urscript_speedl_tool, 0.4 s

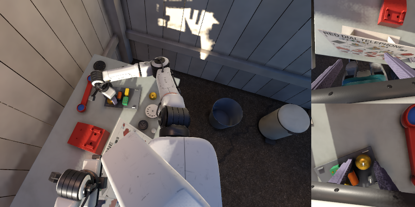R -281 1024 423, 0 100 0, -80 0 60, 64. L -201 740 -22, 0 100 0, 3 0 100, 128. Base. Camera 1058, -1 93 36, 100 1 0

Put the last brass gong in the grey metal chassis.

speedl(in_tool([-0.070, -0.069, -0.124, 0.00, 0.00, 0.00]), a=5) # right
rq_move(115) # right
speedl(in_tool([0.000, 0.000, 0.000, 0.00, 0.00, 0.00]), a=5) # left
rq_move(0) # left
set_base([0.000, 0.000, 0.000])
